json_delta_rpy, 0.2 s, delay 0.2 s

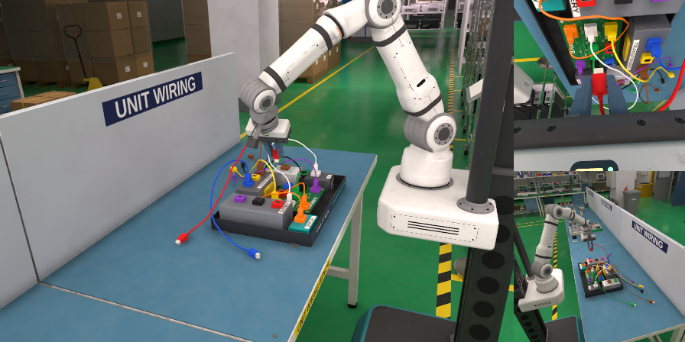R 453 237 230, 2 -54 -84, 100 4 0, 18. Base. Camera 25 1320 636, 38 -85 -37, -92 -40 -4

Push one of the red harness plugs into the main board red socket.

{"arm": {"position": {"x": 9.3, "y": -29.6, "z": -39.8}, "rotation": {"roll": -0.1, "pitch": -0.1, "yaw": -0.1}, "grip": 0.00}}
